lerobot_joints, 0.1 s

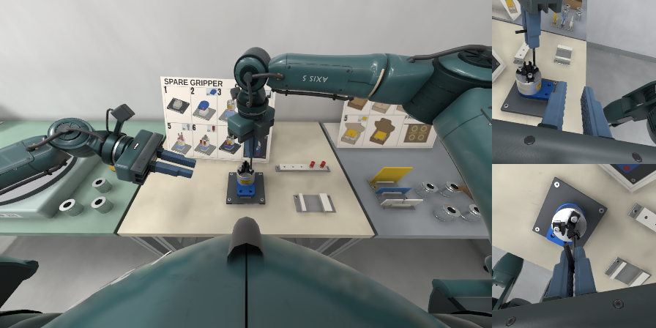R joints 99 17 -94 93 -81 89 -146, 440 -13 1027, -1 0 -100, 66 -75 -1, 4. L joints 50 75 -56 124 -43 50 -67, 350 131 1062, -2 -92 -39, -100 2 0, 20. Torso joints 419. Base. Head 0 48. Camera 108 0 1346, 67 0 -74, 0 -100 0
{"right_j1.pos": 98.9, "right_j2.pos": 16.6, "right_j3.pos": -93.7, "right_j4.pos": 92.5, "right_j5.pos": -80.7, "right_j6.pos": 88.7, "right_j7.pos": -146.0, "right_grip.pos": 4, "left_j1.pos": 49.7, "left_j2.pos": 74.8, "left_j3.pos": -55.6, "left_j4.pos": 123.9, "left_j5.pos": -42.9, "left_j6.pos": 50.4, "left_j7.pos": -67.0, "left_grip.pos": 18, "t1.pos": 419.4, "forward.pos": 0.0, "left.pos": 0.0, "turn_left.pos": 0.0, "pan.pos": 0.1, "tilt.pos": 48.0}

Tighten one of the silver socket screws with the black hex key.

{"right_j1.pos": 98.8, "right_j2.pos": 16.6, "right_j3.pos": -94.1, "right_j4.pos": 92.5, "right_j5.pos": -80.8, "right_j6.pos": 88.3, "right_j7.pos": -140.6, "right_grip.pos": 0, "left_j1.pos": 49.7, "left_j2.pos": 74.8, "left_j3.pos": -55.6, "left_j4.pos": 123.9, "left_j5.pos": -42.9, "left_j6.pos": 50.4, "left_j7.pos": -67.0, "left_grip.pos": 18, "t1.pos": 419.3, "forward.pos": 0.0, "left.pos": 0.0, "turn_left.pos": 0.0, "pan.pos": 0.2, "tilt.pos": 48.0}
